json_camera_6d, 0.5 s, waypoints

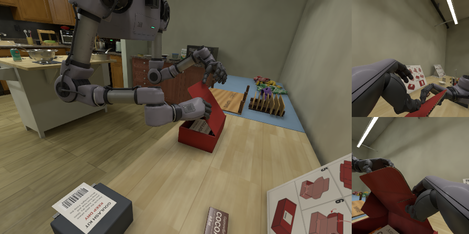R 111 -28 665, 52 20 83, 80 -46 -39, 2, tips 15 40 122, 21 58 125, 5 57 125, -11 55 122, -30 54 109. L 156 -172 723, -41 80 -43, -59 12 80, 52, tips 15 -13 124, 24 -80 125, 5 -80 125, -14 -81 122, -35 -80 109. Base. Camera 1241, 7 -90 -44
{"right": {"position": [0.111, -0.028, 0.665], "rotation": [-0.307, -0.862, 0.403, 0.796, -0.465, -0.388], "gripper": 0.002, "thumb": [0.015, 0.040, 0.122], "index": [0.021, 0.058, 0.125], "middle": [0.005, 0.057, 0.125], "ring": [-0.011, 0.055, 0.122], "little": [-0.030, 0.054, 0.109]}, "left": {"position": [0.156, -0.172, 0.723], "rotation": [-0.692, -0.585, -0.424, -0.592, 0.123, 0.796], "gripper": 0.052, "thumb": [0.015, -0.013, 0.124], "index": [0.024, -0.080, 0.125], "middle": [0.005, -0.080, 0.125], "ring": [-0.014, -0.081, 0.122], "little": [-0.035, -0.080, 0.109]}, "base": [0.000, 0.000, 0.000]}

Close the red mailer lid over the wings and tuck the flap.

{"right": {"position": [0.112, -0.028, 0.666], "rotation": [-0.306, -0.862, 0.403, 0.797, -0.464, -0.386], "gripper": 0.000, "thumb": [0.021, 0.072, 0.105], "index": [0.019, 0.037, 0.116], "middle": [0.005, 0.048, 0.120], "ring": [-0.012, 0.051, 0.120], "little": [-0.030, 0.054, 0.109]}, "left": {"position": [0.152, -0.170, 0.718], "rotation": [-0.697, -0.581, -0.420, -0.584, 0.120, 0.803], "gripper": 0.053, "thumb": [0.015, -0.013, 0.124], "index": [0.023, -0.080, 0.125], "middle": [0.005, -0.081, 0.125], "ring": [-0.014, -0.081, 0.122], "little": [-0.035, -0.081, 0.109]}, "base": [0.000, 0.000, 0.000]}
